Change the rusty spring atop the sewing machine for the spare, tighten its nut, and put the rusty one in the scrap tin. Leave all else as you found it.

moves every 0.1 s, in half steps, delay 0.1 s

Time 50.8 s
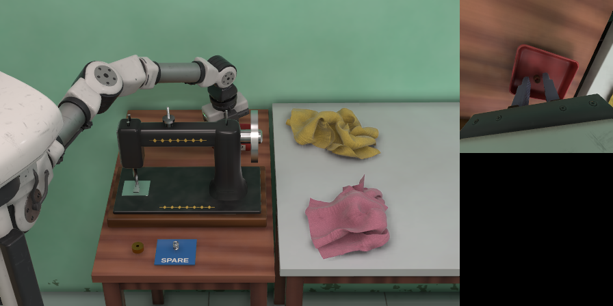C537 R496801660509599513590486542026e426716595

R500430500
R498410494
R497396484
R491394472500500500508
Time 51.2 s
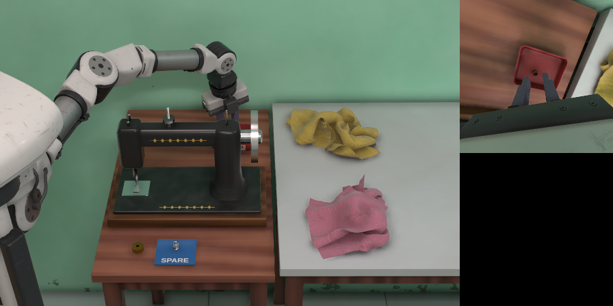C537 R496786659509599513590486542026e422705595

R486398455e446426496
R482402443e434438497
R479408433496500500500e432450497
R479410429494500502500e438468500
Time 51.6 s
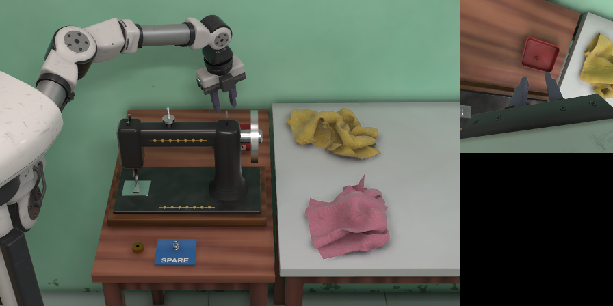C537 R493767651509599514590486542034e413694594

R477412429494500504500e444484502
R479412429494500504500e452496504
R477412427492500504500e458504504
R477412425492500504500e466508505
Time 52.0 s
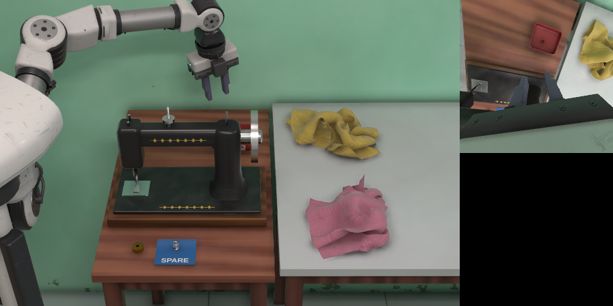C537 R488746635507599511590489542034e399689594

R473422421492500506500e468496499
R471432413492500506500
R470450401492500504500e464482493
R468468393492500504500e462500499
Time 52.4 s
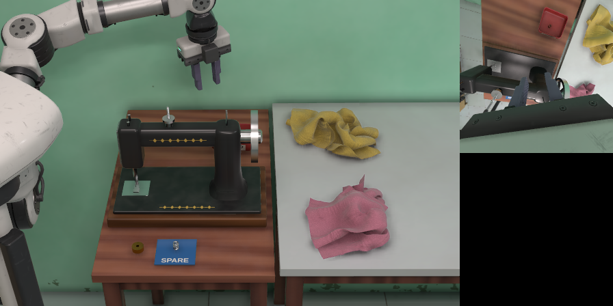C537 R482731618504600506590494542034e392686593

R466488389492500504500e462504499
R464502389492498506500
R466520389492500504500
R468540397492500504500
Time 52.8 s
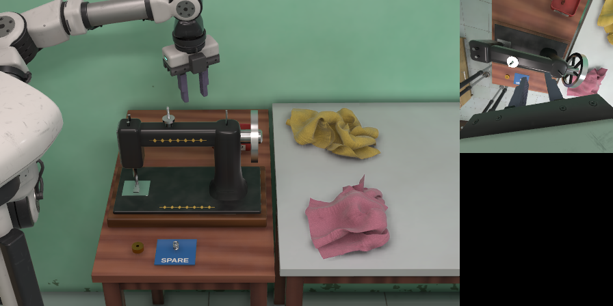C537 R476728599502600503590497543034e386686592

R473566411
R477586425
R480598437e485540513
R484602445
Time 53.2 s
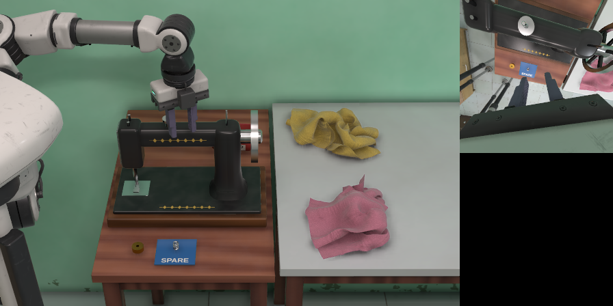C537 R469743579500600500590500543034e380690593

R484604449
R484604451
R484604451
R486604453
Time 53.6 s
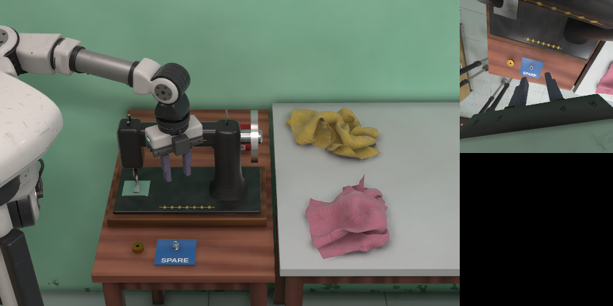C537 R466764569500600500590500543034e380697595

R489604462
R491600474
R495584486e516548511
R498564494
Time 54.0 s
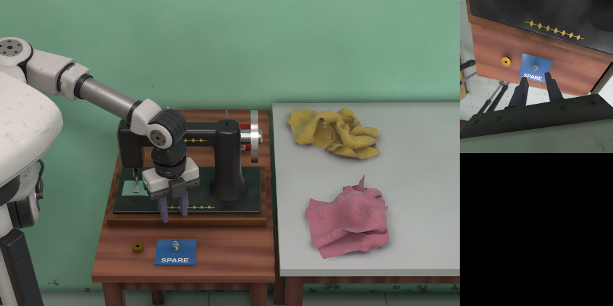C537 R464785562500600500590500543034e384706598

R500542500
R500526500
R500514500
R500510500
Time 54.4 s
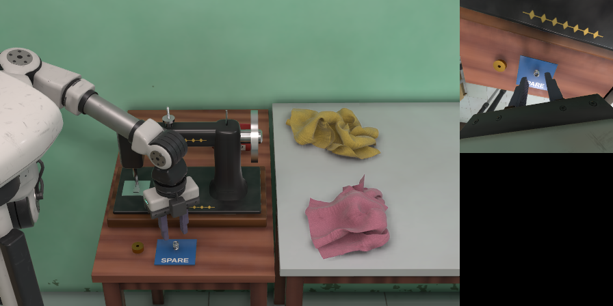C537 R464793561500600500590500543034e385710599

hold
hold
hold
R500516498500500502492
